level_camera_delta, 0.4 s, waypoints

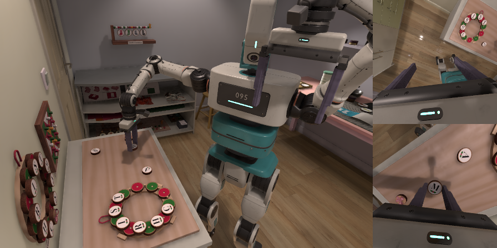R -253 662 920, 0 100 0, -25 0 -97, 48. L 238 209 456, 0 100 0, -82 0 57, 128. Base. Camera 745, 2 49 87, 100 -4 0

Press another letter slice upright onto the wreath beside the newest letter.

R510500440500560500490 L500501499 B500500500
